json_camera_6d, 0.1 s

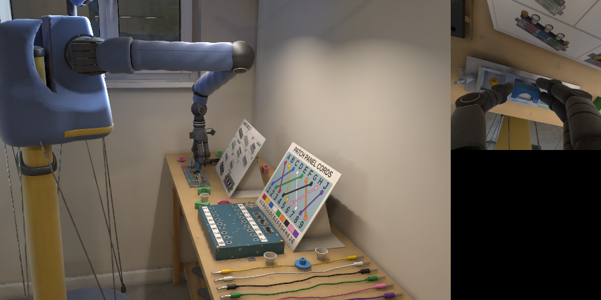R -126 58 2113, 0 97 24, 43 22 -88, 45, tips 0 -35 177, 15 28 177, -15 37 178. Base. Camera 1566, 2 -96 -27
{"arm": {"position": [-0.126, 0.058, 2.113], "rotation": [0.902, -0.105, 0.419, 0.432, 0.218, -0.875], "gripper": 0.045, "thumb": [0.000, -0.035, 0.177], "index": [0.015, 0.028, 0.177], "middle": [-0.015, 0.037, 0.178]}, "base": [0.000, 0.000, 0.000]}

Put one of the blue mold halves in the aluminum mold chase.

{"arm": {"position": [-0.127, 0.064, 2.116], "rotation": [0.902, -0.107, 0.418, 0.431, 0.223, -0.874], "gripper": 0.030, "thumb": [0.000, -0.027, 0.175], "index": [0.015, 0.028, 0.177], "middle": [-0.015, 0.026, 0.176]}, "base": [0.000, 0.000, 0.000]}
